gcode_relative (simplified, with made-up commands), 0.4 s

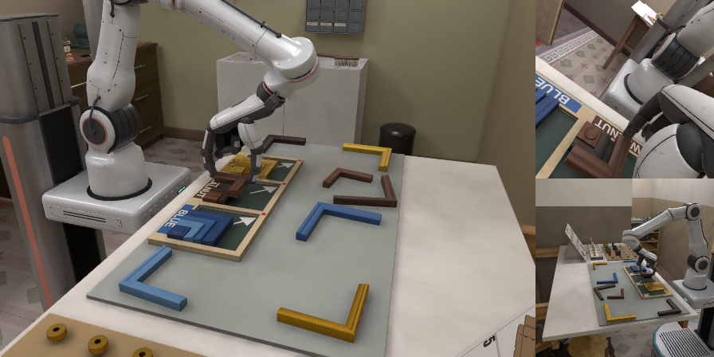R 412 -43 67, -3 -1 -100, -100 0 3, 49, tips 22 18 177, 21 114 178, 9 64 89, -15 61 80, -31 60 72. Base. Camera 767 -878 472, -28 86 -42, 95 31 0

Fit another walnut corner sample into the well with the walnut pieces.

G91 G1 X0.1 Y-0.7 Z-1.6 A0.0 B0.0 C0.0 S33.9
